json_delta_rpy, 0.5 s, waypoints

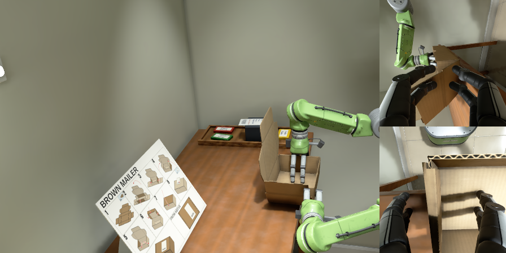R 538 -99 788, 0 2 -100, 3 100 2, 126, tips 18 -74 147, 18 74 147, -18 74 147, -18 -74 146. L 475 192 843, 12 -98 -17, 11 19 -98, 31, tips 18 25 145, 18 -22 144, -18 -19 143, -18 22 144. Base. Camera 374 1415 1638, 34 -86 -38, -94 -32 -12

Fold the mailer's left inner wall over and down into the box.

{"right": {"position": {"x": -2.0, "y": -0.6, "z": -10.7}, "rotation": {"roll": -1.0, "pitch": 0.4, "yaw": -0.4}, "grip": 0.93, "thumb": {"thumb_x": -0.1, "thumb_y": 2.5, "thumb_z": 0.7}, "index": {"index_x": 0.0, "index_y": -4.5, "index_z": 2.5}, "middle": {"middle_x": 0.0, "middle_y": -4.7, "middle_z": 2.0}, "ring": {"ring_x": 0.0, "ring_y": 1.9, "ring_z": 1.0}}, "left": {"position": {"x": 12.7, "y": 9.5, "z": 8.3}, "rotation": {"roll": 4.3, "pitch": -16.1, "yaw": -4.1}, "grip": 0.39, "thumb": {"thumb_x": 0.0, "thumb_y": 7.6, "thumb_z": 1.8}, "index": {"index_x": 0.0, "index_y": -11.6, "index_z": 2.4}, "middle": {"middle_x": 0.0, "middle_y": -26.3, "middle_z": 4.6}, "ring": {"ring_x": 0.0, "ring_y": 11.6, "ring_z": 2.4}}}
